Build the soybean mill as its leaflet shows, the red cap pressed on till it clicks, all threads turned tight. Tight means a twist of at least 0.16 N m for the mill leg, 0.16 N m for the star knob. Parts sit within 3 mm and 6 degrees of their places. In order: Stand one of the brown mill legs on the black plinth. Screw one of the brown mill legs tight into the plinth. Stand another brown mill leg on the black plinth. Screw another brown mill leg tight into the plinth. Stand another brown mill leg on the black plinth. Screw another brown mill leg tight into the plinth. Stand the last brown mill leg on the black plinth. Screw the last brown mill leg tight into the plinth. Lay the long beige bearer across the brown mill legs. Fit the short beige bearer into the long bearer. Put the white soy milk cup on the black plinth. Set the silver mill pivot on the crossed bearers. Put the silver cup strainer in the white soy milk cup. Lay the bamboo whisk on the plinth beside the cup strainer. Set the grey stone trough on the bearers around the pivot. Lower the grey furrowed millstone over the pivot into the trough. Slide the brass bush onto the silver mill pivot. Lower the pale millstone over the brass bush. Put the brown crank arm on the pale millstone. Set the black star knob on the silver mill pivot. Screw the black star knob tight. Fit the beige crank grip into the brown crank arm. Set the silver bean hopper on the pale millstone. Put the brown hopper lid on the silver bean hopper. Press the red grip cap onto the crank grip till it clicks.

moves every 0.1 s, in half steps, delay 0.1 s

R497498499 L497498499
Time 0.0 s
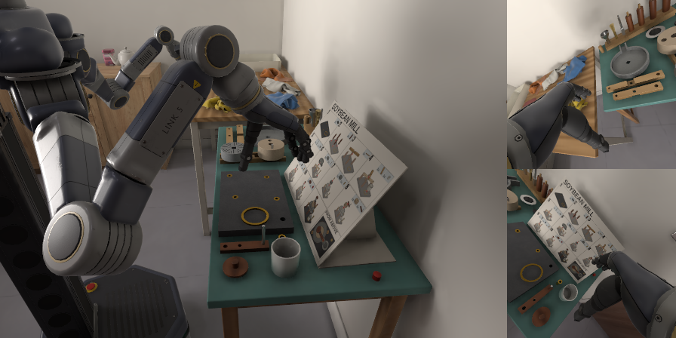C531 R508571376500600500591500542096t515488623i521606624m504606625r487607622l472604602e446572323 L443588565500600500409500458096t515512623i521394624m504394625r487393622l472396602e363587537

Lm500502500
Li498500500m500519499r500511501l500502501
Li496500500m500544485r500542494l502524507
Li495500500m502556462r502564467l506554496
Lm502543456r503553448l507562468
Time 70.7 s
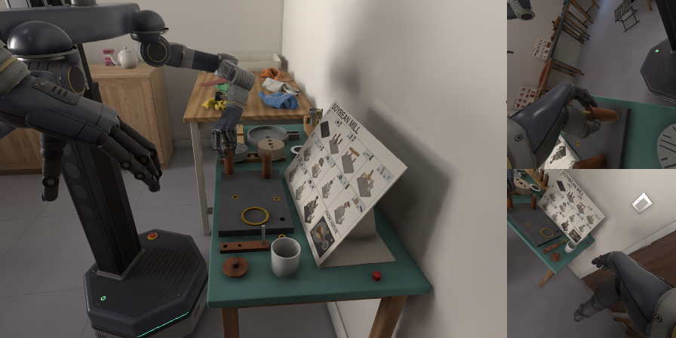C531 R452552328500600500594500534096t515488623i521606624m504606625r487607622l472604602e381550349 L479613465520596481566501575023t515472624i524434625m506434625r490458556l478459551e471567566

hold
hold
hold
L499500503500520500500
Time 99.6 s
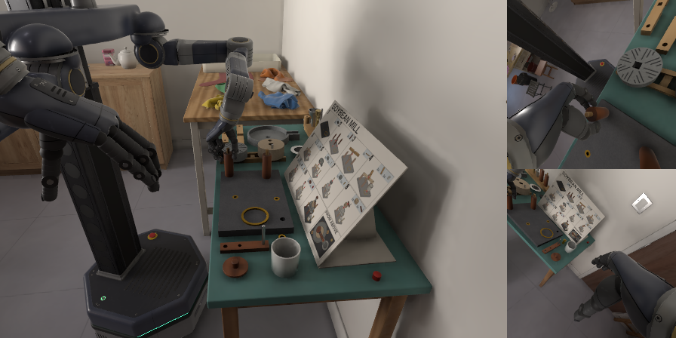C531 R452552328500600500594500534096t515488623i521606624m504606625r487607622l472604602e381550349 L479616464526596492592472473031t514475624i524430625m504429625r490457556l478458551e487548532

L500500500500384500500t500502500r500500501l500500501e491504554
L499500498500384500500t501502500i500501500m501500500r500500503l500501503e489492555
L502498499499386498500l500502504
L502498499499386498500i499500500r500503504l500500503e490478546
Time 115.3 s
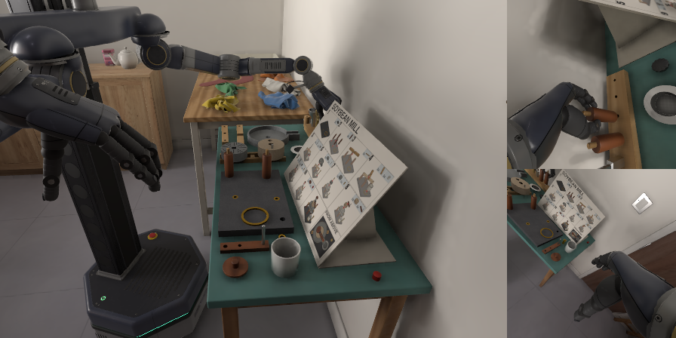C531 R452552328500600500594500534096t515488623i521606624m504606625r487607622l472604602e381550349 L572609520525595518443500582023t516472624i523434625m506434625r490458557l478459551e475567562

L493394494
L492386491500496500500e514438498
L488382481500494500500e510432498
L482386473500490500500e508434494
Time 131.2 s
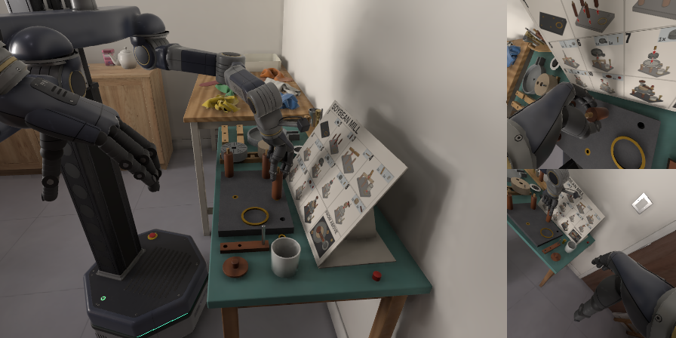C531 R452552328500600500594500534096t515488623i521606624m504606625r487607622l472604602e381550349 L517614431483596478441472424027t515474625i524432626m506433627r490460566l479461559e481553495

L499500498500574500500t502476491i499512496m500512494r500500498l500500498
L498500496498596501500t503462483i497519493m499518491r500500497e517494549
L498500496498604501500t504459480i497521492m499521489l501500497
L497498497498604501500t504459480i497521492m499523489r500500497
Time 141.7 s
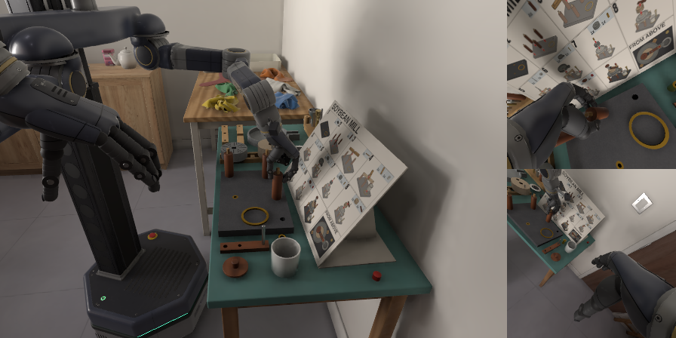C531 R452552328500600500594500534096t515488623i521606624m504606625r487607622l472604602e381550349 L517615431472596498404472492024t515472624i524433625m506432624r490460563l479461557e485552506

L497498499498606501500l500500498
L496498500500604500500t503471488i498516495m500514494r500500497l500500498e503512527
L496498500500604500500t503472489i498515495m500513495l500500498
L496498500501604502500t503475491i498513496m500512495r500499497l500499498
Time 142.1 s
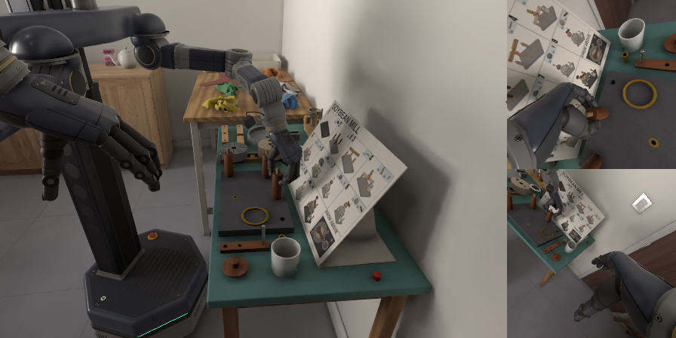C531 R452552328500600500594500534096t515488623i521606624m504606625r487607622l472604602e381550349 L517615431480596518428473564024t515472624i524433625m506432624r490460560l479460554e486554515

L494498501501602502500r500499497l500499498e496518486
L495498502500602500500l500499498
L495498502500606500500r500499498
L493498505500606500500l500499499e492498447
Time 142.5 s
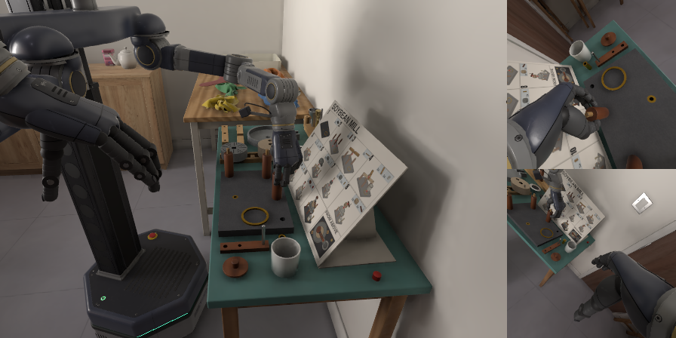C531 R452552328500600500594500534096t515488623i521606624m504606625r487607622l472604602e381550349 L517615431498596527494473596024t515472624i524433625m506432624r490459557l478459552e486558514

L493498505500606500500e487488436
L493498505502606499500t502475491r500498499
L496498506502602499500
L496498506500566500500
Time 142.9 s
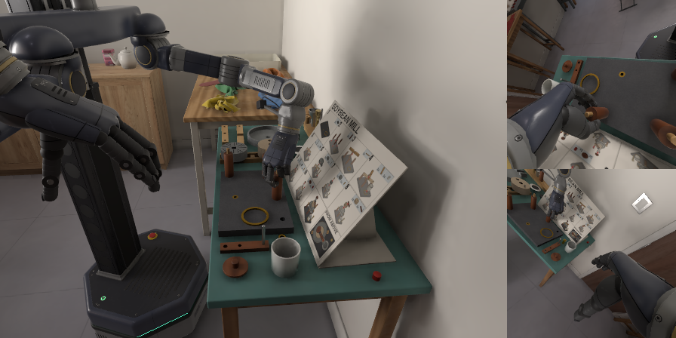C531 R452552328500600500594500534096t515488623i521606624m504606625r487607622l472604602e381550349 L517615431518596520565473571024t515472624i524433625m506432624r490457556l478458551e483557501

L497498503500524500500t503473490i497515496m500513495
L497498503
Lt502475491i497514496
L497498503501500497500t502480493i498511496m500510496
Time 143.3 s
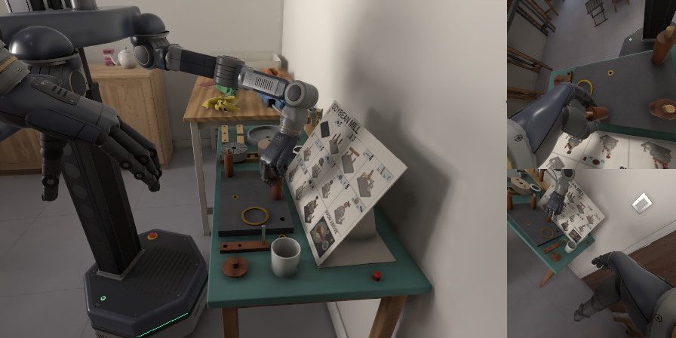C531 R452552328500600500594500534096t515488623i521606624m504606625r487607622l472604602e381550349 L517615431521596516578474557024t515472624i524433625m506432624r490457556l478458551e480556493

L497498503501498497500t501492498i500504499m500504499
L498498505502494499500t500501500i500499500m500499500
L499498503500476500500t500502500i500498500m500498500
L499498503499454498500t500503500i500497500m500496500
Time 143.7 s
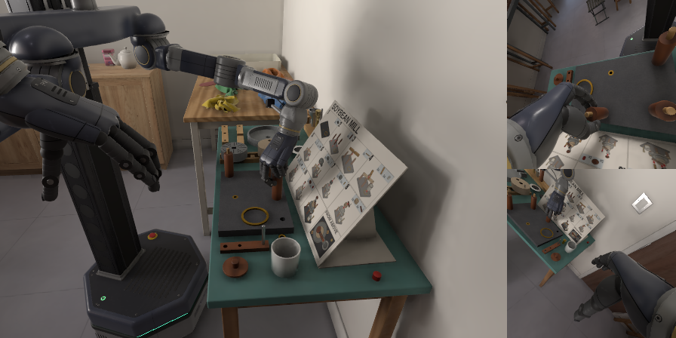C531 R452552328500600500594500534096t515488623i521606624m504606625r487607622l472604602e381550349 L517615431521596518575473560027t514473624i524432625m506431625r490457556l478458551e480556494

L501498502499428498500e521508554
L501498502500406500500m500499500
L501498502500396500500t501502500m500502500r500501501l500500501
L501500502500396500500l500501501e511500550
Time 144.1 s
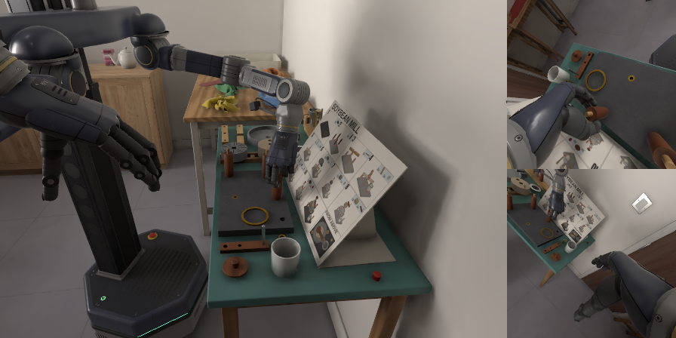C531 R452552328500600500594500534096t515488623i521606624m504606625r487607622l472604602e381550349 L517615432508596527528472592032t515476624i524429625m506428625r490457556l478458551e484558506

L501500502500396500500r500501502
L502498504500398500500t500501500l500500501
L502498504498398501500r500500502l501500501e505478515
L502498504498394501500r500500501
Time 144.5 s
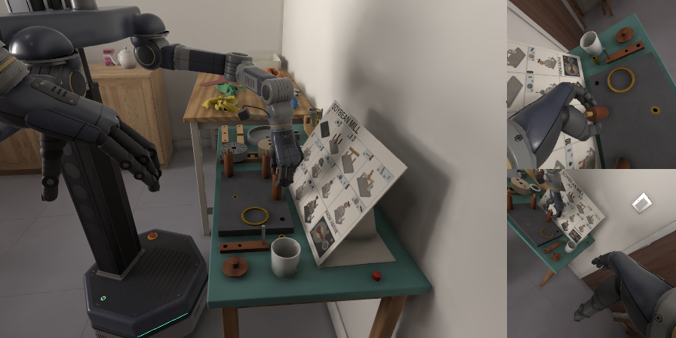C531 R452552328500600500594500534096t515488623i521606624m504606625r487607622l472604602e381550349 L517615432487596525455472585033t515477624i524429625m506430625r490458558l478459552e486557515

L500498504500394500500
L499498503500394500500
L500498504500394500500e494490461
L498498505500394500500
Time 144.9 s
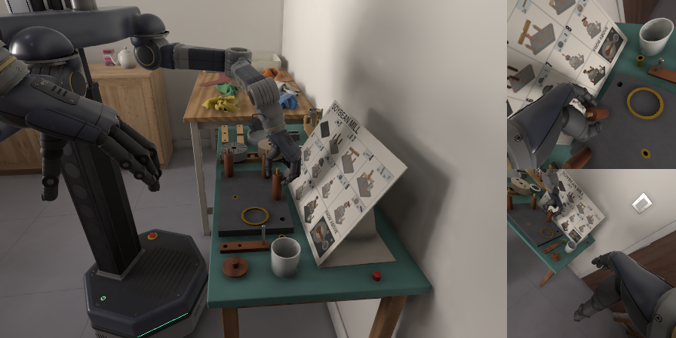C531 R452552328500600500594500534096t515488623i521606624m504606625r487607622l472604602e381550349 L517615431473596507408472527033t515477624i524429625m506430625r490458558l478459553e486553513

L498498505500394500500e488494444
L498500505500394500500
L498498505502394499500
L496498506502398499500r500501501l500501501e476500436
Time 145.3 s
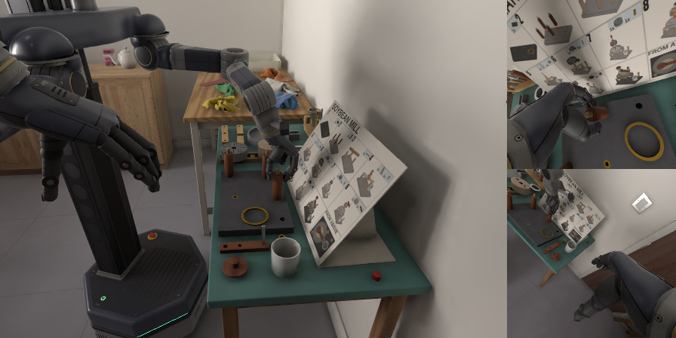C531 R452552328500600500594500534096t515488623i521606624m504606625r487607622l472604602e381550349 L517615431476596486417472452033t515477624i524429625m506430625r490458558l478459553e484552503

L495500504500432500500m500499500r500501504l500501504
L497498503500474500500r500501505l500501504
Ll500501504
Lr500501503
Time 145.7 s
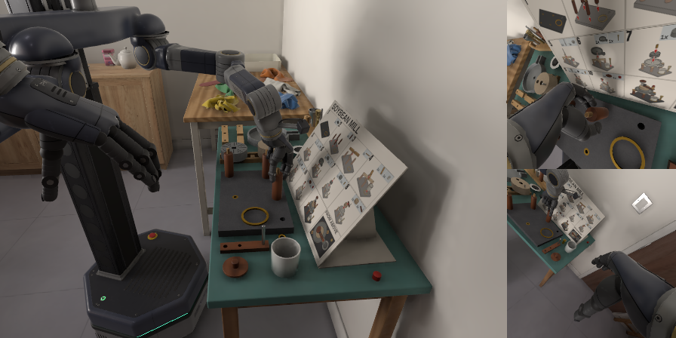C531 R452552328500600500594500534096t515488623i521606624m504606625r487607622l472604602e381550349 L517615431484596478443473422033t515477624i524429625m506430625r490459562l478460557e481552495

Lt500499500i499502500m500501500r500501503l501501503
L498498501500502500500t500490500i499510500m500510500
L498498501500506500500t500494500i499503500m500502500l501500501
L499498503498522501500t501481495i499509497m500508497r499499498l500499498
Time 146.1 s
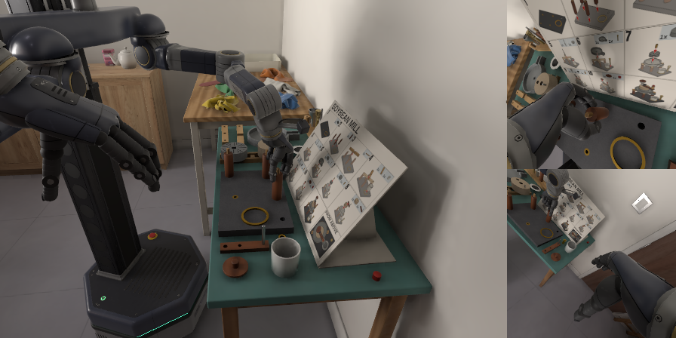C531 R452552328500600500594500534096t515488623i521606624m504606625r487607622l472604602e381550349 L517615431483596479442473423027t515474624i524432626m506433625r491460566l479461560e481552494

L498500501498544501500t503468487i498515494m499513493r500500497l500500497
L500500500500568500500t504463483i498519493m499517492l501500497
L500498500500592500500t504462483i498521493m499520492r500500497l501500497e517494543
L499498498498602501500t504463483r500500497
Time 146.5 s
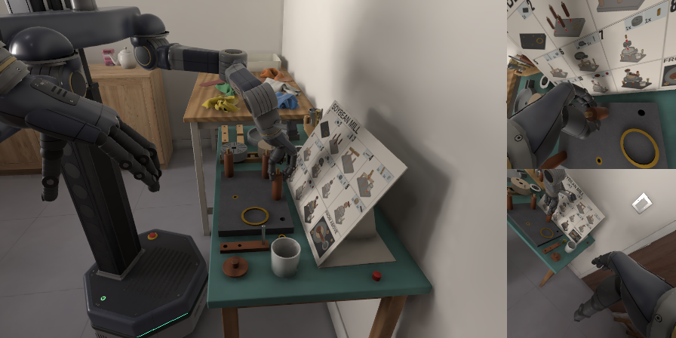C531 R452552328500600500594500534096t515488623i521606624m504606625r487607622l472604602e381550349 L517615431477596485421473445024t516471624i524433625m506432624r490460563l479461557e483552499

L499500498498604501500l500500498
L497500499498606501500t503464484i496518494r500500497l500500498e511504545
L497500499498606501500t502471488i496513496m500515494l500500498
L496500500499606503500t503468486i496516495m500517493r500499497l500499498
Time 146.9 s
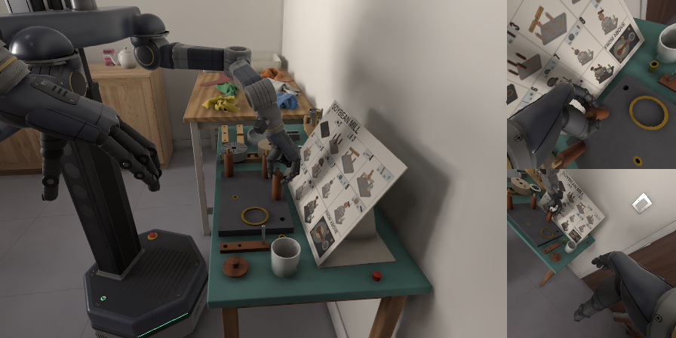C531 R452552328500600500594500534096t515488623i521606624m504606625r487607622l472604602e381550349 L517615431474596508408473527023t516471624i525434625m505433625r491460560l479461554e486552510

L496500502499604503500l500499498e502516519
L496500502501604502500
L495500502500602500500t503464483i498519493m501519491r499499499l500499499
L495500502500602500500t503463482i497520493m501520491r499499499l500499499
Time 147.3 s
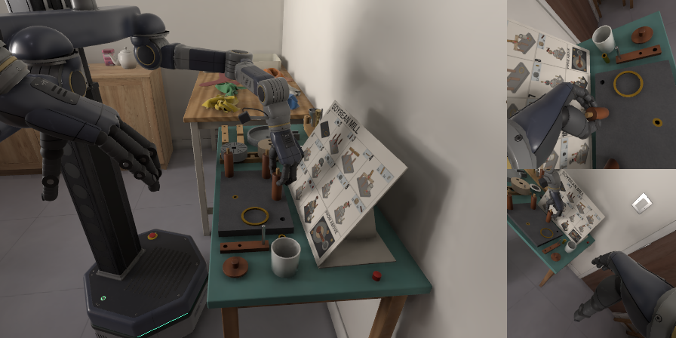C531 R452552328500600500594500534096t515488623i521606624m504606625r487607622l472604602e381550349 L517615431487596525455472585023t516471624i524434625m505433625r491459557l479460552e486555515

L495500502501604502500t502467486i497517495m501518493e492510462
L495500504501606502500t500474490i497513496m500514494r500499499l500499499
L493500505502606499500t501472489i498514496m500515494
L496500506502606499500r500498499
